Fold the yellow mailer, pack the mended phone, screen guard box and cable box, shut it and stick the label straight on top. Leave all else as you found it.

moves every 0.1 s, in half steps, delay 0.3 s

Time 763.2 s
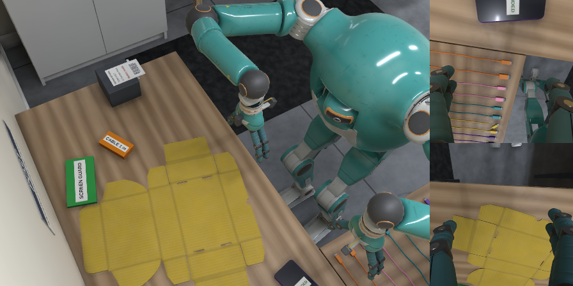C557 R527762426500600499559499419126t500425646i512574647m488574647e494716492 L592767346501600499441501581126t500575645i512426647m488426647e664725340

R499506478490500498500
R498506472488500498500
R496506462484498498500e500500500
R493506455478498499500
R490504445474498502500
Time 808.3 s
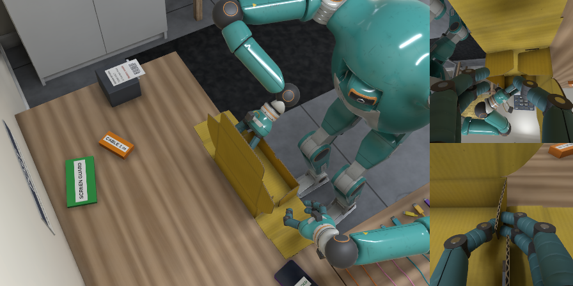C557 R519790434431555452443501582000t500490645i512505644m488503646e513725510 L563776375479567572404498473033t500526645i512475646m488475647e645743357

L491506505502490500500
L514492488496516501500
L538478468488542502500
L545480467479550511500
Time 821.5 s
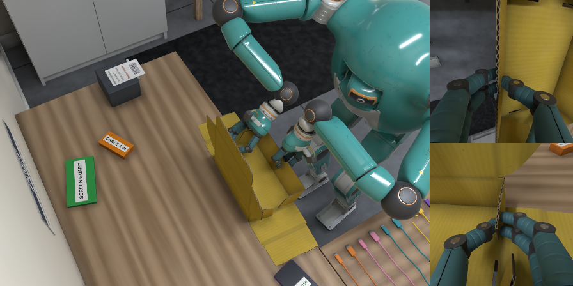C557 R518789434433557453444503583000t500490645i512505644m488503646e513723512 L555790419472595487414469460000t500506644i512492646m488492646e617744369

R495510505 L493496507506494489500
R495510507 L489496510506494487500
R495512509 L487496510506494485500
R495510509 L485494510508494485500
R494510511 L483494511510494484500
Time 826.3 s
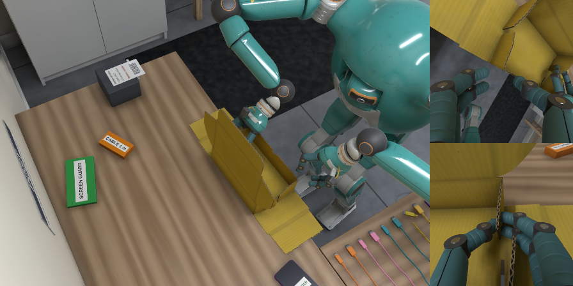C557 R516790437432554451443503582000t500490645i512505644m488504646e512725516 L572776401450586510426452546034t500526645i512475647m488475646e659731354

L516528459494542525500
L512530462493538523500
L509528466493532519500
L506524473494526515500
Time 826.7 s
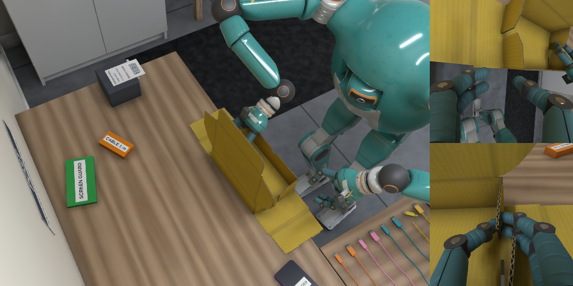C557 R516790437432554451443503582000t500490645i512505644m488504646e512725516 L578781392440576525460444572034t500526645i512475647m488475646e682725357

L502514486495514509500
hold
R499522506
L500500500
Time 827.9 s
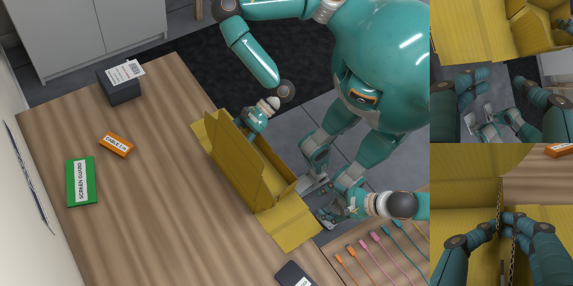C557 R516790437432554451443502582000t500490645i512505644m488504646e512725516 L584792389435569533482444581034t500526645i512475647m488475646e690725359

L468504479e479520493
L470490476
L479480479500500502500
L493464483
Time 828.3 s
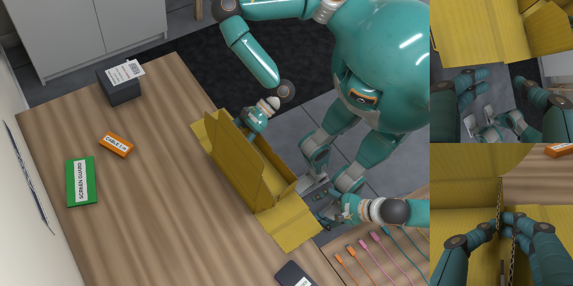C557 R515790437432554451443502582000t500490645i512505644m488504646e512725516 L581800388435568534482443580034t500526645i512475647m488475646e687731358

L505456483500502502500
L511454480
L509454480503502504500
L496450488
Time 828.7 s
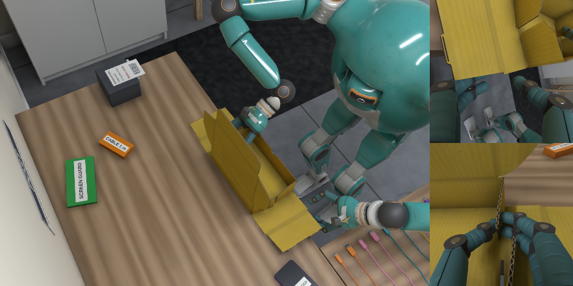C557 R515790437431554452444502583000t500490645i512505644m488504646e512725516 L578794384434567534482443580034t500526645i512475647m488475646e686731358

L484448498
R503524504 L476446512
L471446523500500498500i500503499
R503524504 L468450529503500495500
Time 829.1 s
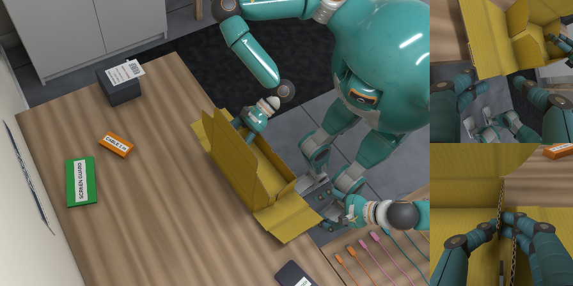C557 R515790438431553451443503582000t500490645i512505644m488504646e512725516 L579785381434566535484441579035t500526645i512473647m488475646e689726359

L465458534507502495500i500504499
L461464538509502493500i500504499
L462470540511502492500i500504500
L462480544513504494500
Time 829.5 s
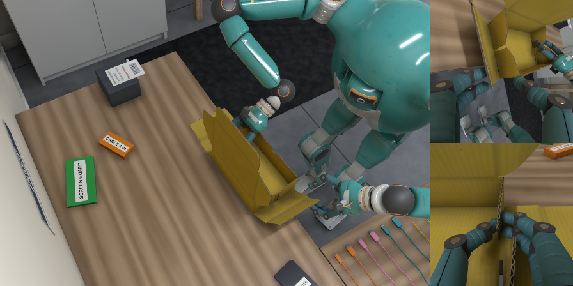C557 R515790438431553451443503582000t500490645i512505644m488504646e512725516 L574773385435567536483441579035t500526645i512473647m488475646e685724358

L463492546516506498500
L467498546519508505500
L470502543521510515500e478536499
L470504539519510519500i500499500e482540501
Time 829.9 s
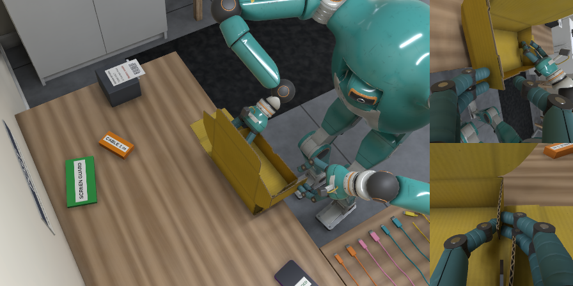C557 R516790437432554451443502582000t500490645i512505644m488504646e512725516 L565766396439566544482434573034t500526645i512476647m488475646e674729355

L470508527513508518500m500502500
L473514498500502516500i500498500
R499522504 L477520471488498512500m500502501
L479526459483494509500
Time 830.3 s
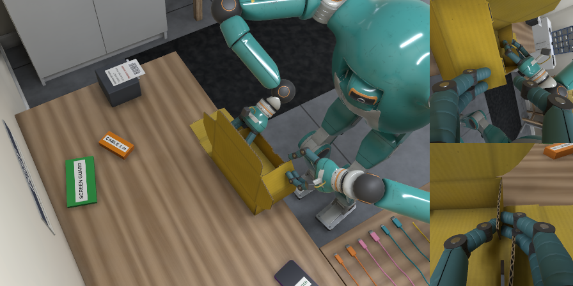C557 R516790437431554451443502582000t500490645i512505644m488504646e512725516 L559766405437553557494424564034t500526645i512477646m488473646e668737355

L481528458481492507500m500497502
L481528458478490501500m500494502
L480530461475486496500m500492502
L477532469468480489500m500490503
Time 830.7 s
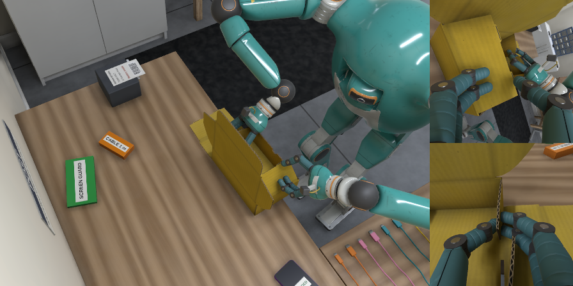C557 R516790437431554451443502582000t500490645i512505644m488504646e512725516 L554769400432552552499428569031t500526645i512475647m488480645e666741355

L477534479463476483500
L476532488459472484500m500498500
L479530493459470486500m500502499
L481524497462470488500
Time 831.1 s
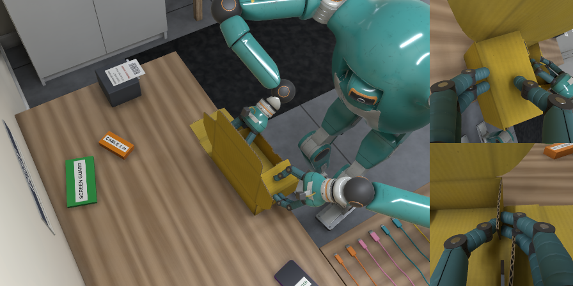C557 R516790437432554451443502582000t500490645i512505644m488504646e512725516 L550776391430564530487446583035t500527645i512475647m488474647e663737355

L484518498468474491500
L490512498481484495500t500498500
hold
hold
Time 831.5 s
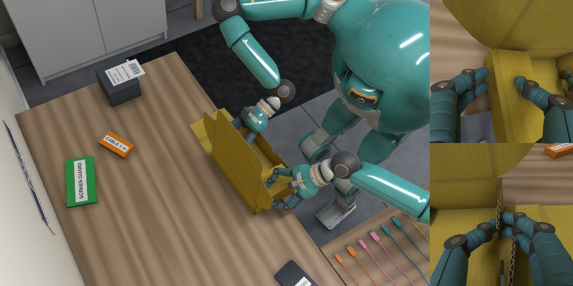C557 R516790437431554451443502582000t500490645i512505644m488504646e512725516 L546781389433574500467470590036t500527645i512475647m488474647e651737355

Lt500497500
L498508498496498499500
L491516497486490500500
L488524498476484502500t500497500
L488528498474482502500
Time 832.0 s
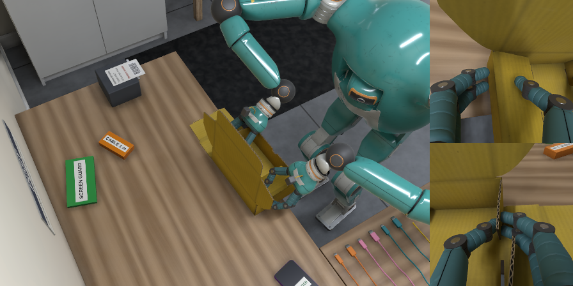C557 R516790437432554451443502582000t500490645i512505644m488504646e512725516 L545782389434575490461478589036t500528646i512475647m488475647e646738356

L489530496478484499500
L493530491483486497500
L494530489487486496500
L496530488489486496500
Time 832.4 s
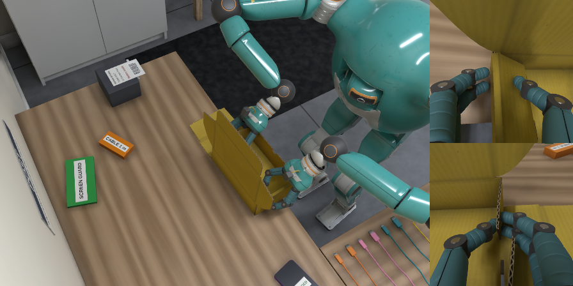C557 R516790437431554451443502582000t500490645i512505644m488504646e512725516 L543785389435571473453490588033t500525646i512475647m488475647e639742359

L498528490491490495500
L499518494493494497500t500499499
hold
L500504498500500498500
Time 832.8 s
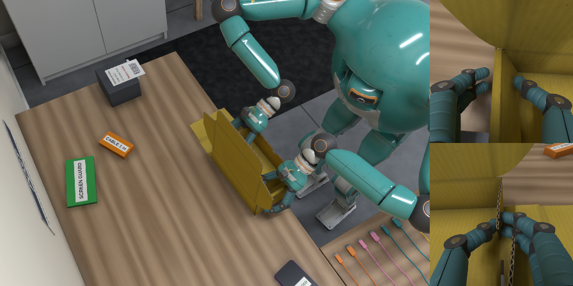C557 R516790437431554451443502582000t500490645i512505644m488504646e512725516 L542790387439568460444499583034t500525646i512475647m488475647e632747362

L500502498
Lt500499500
Lt500501500i500505500m500505500
hold
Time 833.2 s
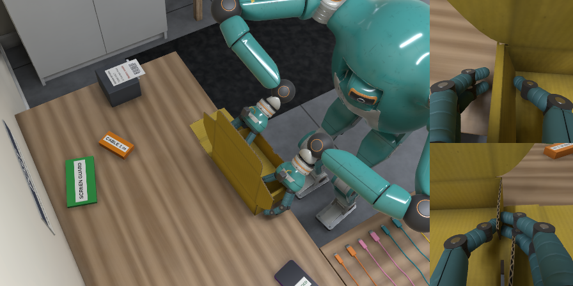C557 R516790437432554451443502582000t500490645i512505644m488504646e512725516 L542792386441568456442502582034t500526645i512475647m488475647e631748363

Li500505500m500505500
Li500505500m500506500
Li500505500m500505500
Lt500500501i500505500m500506500
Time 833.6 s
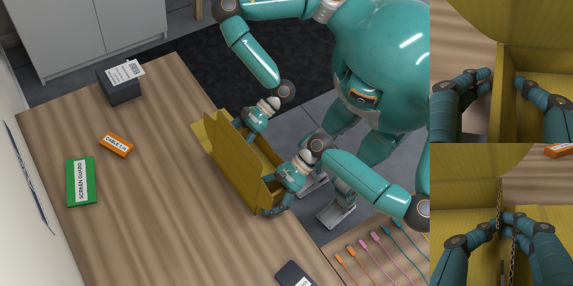C557 R516790437432554451443502582000t500490645i512505644m488504646e512725516 L542792386441568456442502582032t500527645i512478647m488478647e631748363

Lt500500501i500505500m500506500
Lt500499500i500505500m500506500
Lt500499500i500505500m500506500
Lt500491497i500505498m500506497
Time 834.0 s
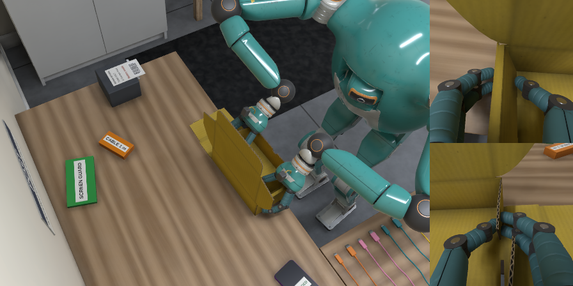C557 R516790437432554451443502582000t500490645i512505644m488504646e512725516 L542792386441568456442502582027t500528645i512484647m488484647e631748363

Lt500479493i500512494m500513494
Lt500470487i500520490m500520489
Li500520490m500521489
L497498505t500481492i500522490m500523489
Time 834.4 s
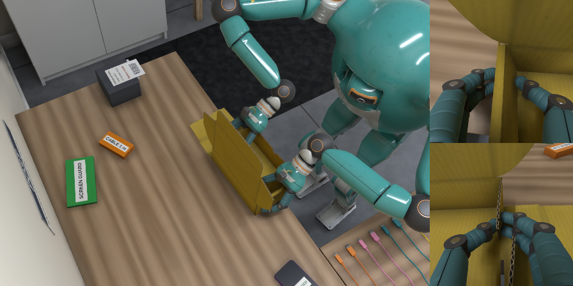C557 R516790437432554451443502582000t500490645i512505644m488504646e512725516 L542792386441568456442503582024t500528646i512487647m488487648e631748363

L497496507
L497494507
L495492507m500521489
L495492507
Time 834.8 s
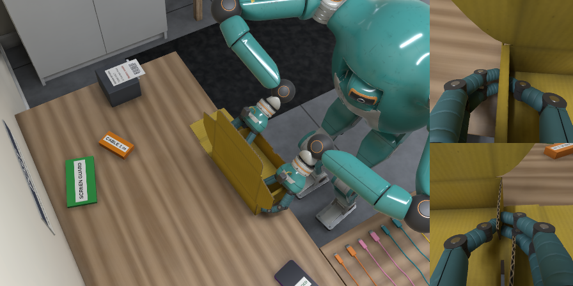C557 R516790437432554451443502582000t500490645i512505644m488504646e512725516 L542793385442568456442503581004t500513641i512492644m488492644e631748363

hold
L497494507
hold
hold
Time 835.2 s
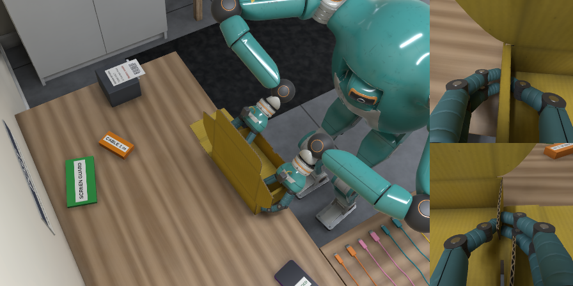C557 R516790437432554451443502582000t500490645i512505644m488504646e512725516 L542791385442568456442503581003t500514642i512493645m488493645e631747363

hold
hold
R499518504t500524486i500483492m500483490 L497502507492498511500t500486494i500516492m500518491
R498516502t500519490i500487495m500487493 L499506506485496521500t500491497i500512494m500513494
R498512502t500515492i500490496m500489494 L499510506488498516500t500495499i500509496m500511496
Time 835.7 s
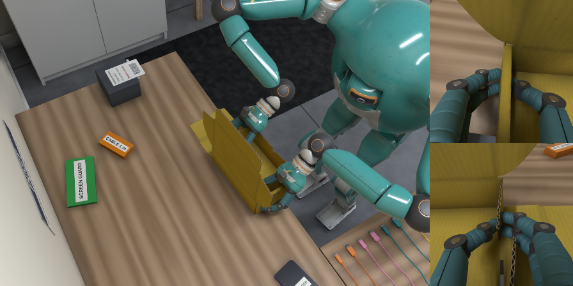C557 R516790437432554451443503582000t500490645i512505644m488504646e512725516 L542791385442568456442503581003t500514642i512494645m488493645e631747362

R496508503t500513494i500492498m500491496 L497510507t500497499i500508496m500509496
R494508501t500511494i500493498m500492496 L495514505t500499500m500507497
R494504501t500510496i500494499m500494497 L495520505t500500501i500507496
Rt500509496i500495499 Lt500501501i500506497
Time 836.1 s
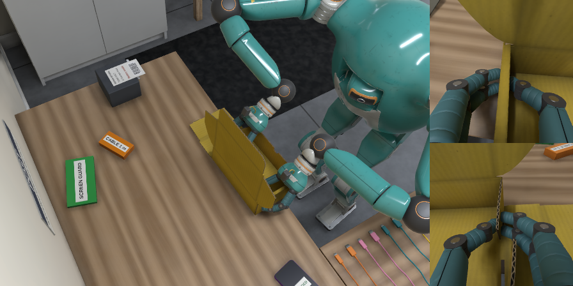C557 R516790437431554451443502582000t500490645i512505644m488504646e512725516 L543792385438561451440504580004t500514643i512493645m488493645e632750363

Rt500509496m500495497 Lt500498499i500503499m500504499
Rt500508496m500495498
Lt500498499i500502499
Ri500495498m500496498 Lt500497498i500504498m500505498
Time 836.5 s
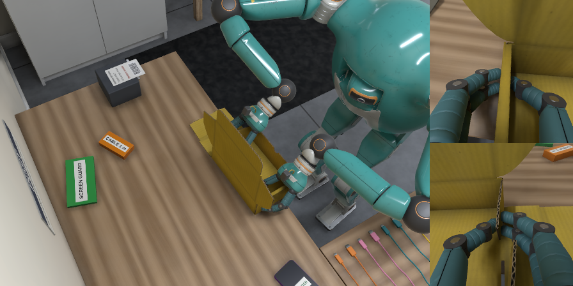C557 R516789437431553451443502582000t500489645i512505645m488504646e512725516 L542792385438561451440503580006t500516644i512493645m488493645e631751363

Rt500507497 L497518505t500492496i500508496m500509496
Lt500491496
Ri500496499 Lt500490496i500510496m500512495
Lm500511496
Rm500496499
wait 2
Rt500504499i500497499m500498499
Rt500501500i500499500m500500499
Rt500499500i500502500m500502500
R494506501t500497500i500503500m500503500
Rt500496499i500504500m500504500
Rt500492499i500510500m500510500
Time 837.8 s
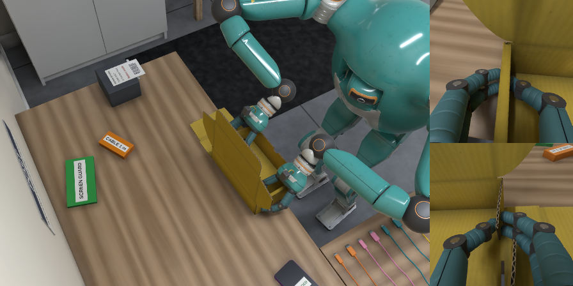C557 R516789438431553451443502582000t500488646i512506646m488505646e512725516 L542792385438561451440503580005t500514643i512493645m488493646e631751363

Rt500492500i500511501m500512501
Ri500509501
Rm500506501
Ri500503500m500503500
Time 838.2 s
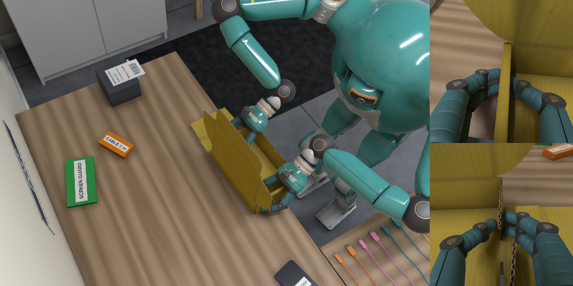C557 R515790438431553451443501582009t500484645i512511646m488510646e512725516 L542792386438561451440503580004t500514643i512493645m488493646e631751363

R498500500
R498496500i500501500
R497494496501500496500
R499494492505500493500
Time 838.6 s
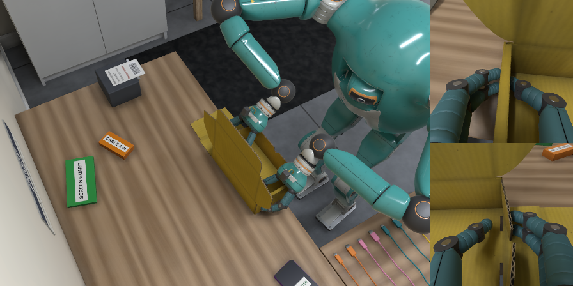C557 R515790438431553452443501582024t500479645i512519646m488520647e512725516 L542792386437561451440503580004t500515643i512493645m488493646e631751363

R502496488512502486500
R505500481520502475500
R505500477524502470500
R504502475523500468500
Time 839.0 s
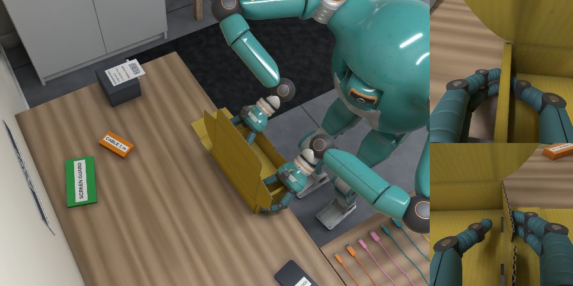C557 R515789437432556453444501583025t500478646i512520646m488521647e512723516 L542792386437561451441503580004t500515643i512493645m488493646e631751363

R510502470518500475500e508476474
R517500463510500486500
R516502461i500498500
R510502458
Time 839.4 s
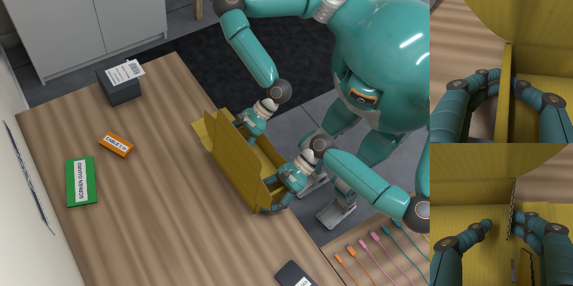C557 R517789433445575464444499583026t500478646i512521647m488521647e513718513 L542792386437561451441503580004t500515643i512493645m488493646e631751363

R502502457
R494500460i500497499 L498516502
R491500471 L498518502
R494502487
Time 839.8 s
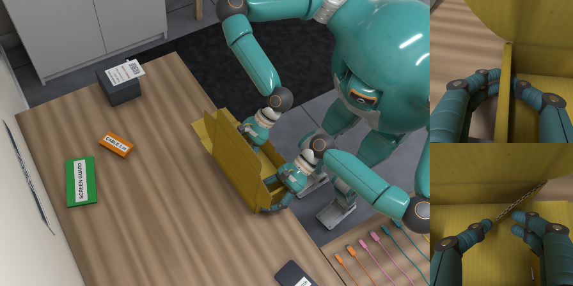C557 R520789426450580468444499583026t500478646i512522647m488521647e515717505 L542792386437561451441503580004t500515643i512493645m488493646e631751363

R495502495500500500500i500497500
hold
R498502498
Ri500497499
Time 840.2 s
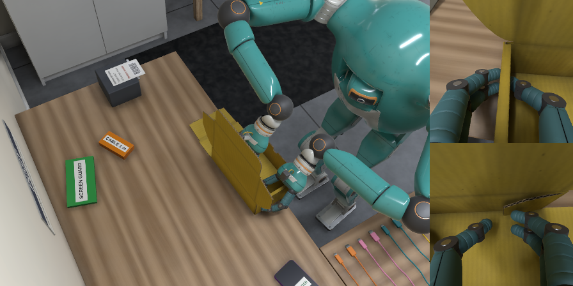C557 R520789419450580468445499583026t500478646i512521647m488521647e517718500 L542792386438561451440503580005t500515643i512493645m488493646e631751363

hold
R499494506t500496500i500503499m500504500
R503478518500500498500i500505500
R505460532t500496500i500506500
R503444546i500505500e491460548
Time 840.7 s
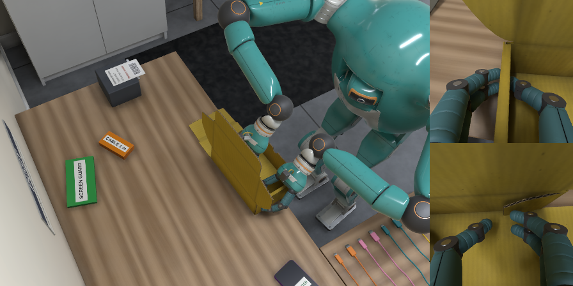C557 R519789419450580468445499583025t500478646i512520647m488521647e517718500 L542792385438561450440504580004t500514643i512493645m488493646e631751363

R499438561496498499500e490454568
R493442570494496499500
R486458579491492493500i500500501
R481478588485486484500
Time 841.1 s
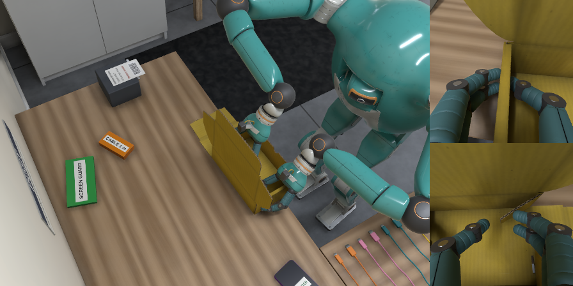C557 R521782424450580467445500583033t500474646i512524646m488525647e515712507 L542792386438561451440503580004t500515643i512493645m488493646e631751363

R476494595483480478500i500499500
R474502597480478475500
R478508594478478473500
R481516590478478473500
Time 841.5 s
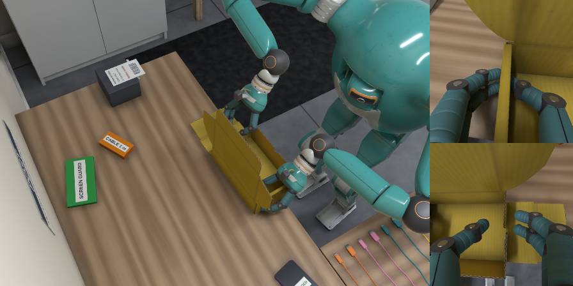C557 R519771443457580458440509579035t500474646i512526647m488525647e513707533 L542792386437561451440503580004t500515643i512493645m488493646e631751363

R486520579478480475500
R487518561481484479500
R491518548485486482500
R492518542485488484500
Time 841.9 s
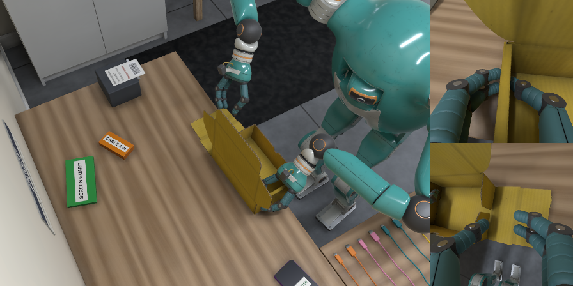C557 R515772463481578440431533565034t500474646i512525646m488525647e524709570 L542792386437561451440503580004t500515643i512493645m488493646e631751363

R494520541486488486500
R494518539488488486500
R494512529490490489500
hold
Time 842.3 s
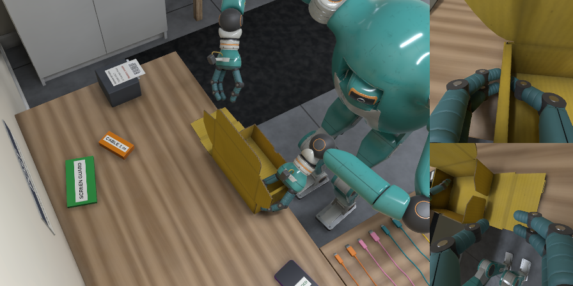C557 R514776474497571430431549553034t500474646i512525646m488525647e534708583 L542792386437561451440503580004t500515643i512493645m488493646e631751363

hold
hold
hold
hold
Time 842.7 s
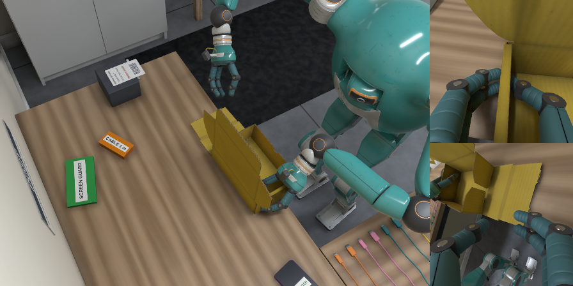C557 R513779481507565424432559544034t500474646i512525646m488525647e537708586 L542792386437561451440503580004t500515643i512493645m488493646e631751363

hold
R499502496
hold
hold
R498502500
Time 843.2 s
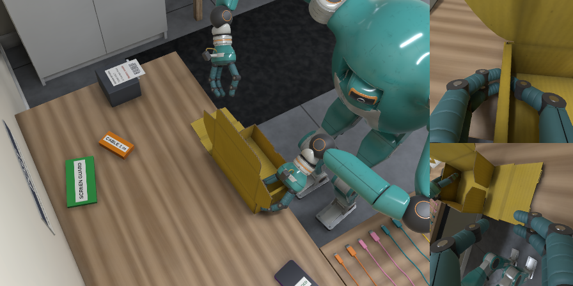C557 R513779481508565424432559544034t500474646i512525646m488525647e537708586 L542792386437561451440503580004t500515643i512493645m488493646e631751363

hold
R498504500
R503520506
R507540509500502498500
R505554505498502498500
R502560502498500500500
